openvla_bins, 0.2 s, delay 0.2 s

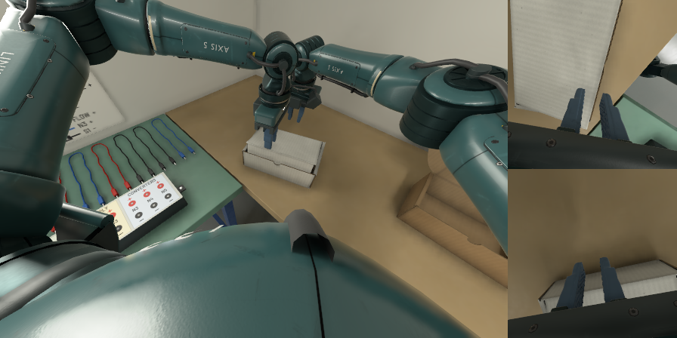R 143 -182 593, 6 46 89, 90 36 -25, 22. L 46 -79 473, 1 61 80, -43 72 -54, 22. Base. Head 14 52. Camera 460, 0 -62 -78

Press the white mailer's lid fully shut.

145 138 113 143 117 150 51 128 135 137 125 125 129 51 128 128 128 128 128
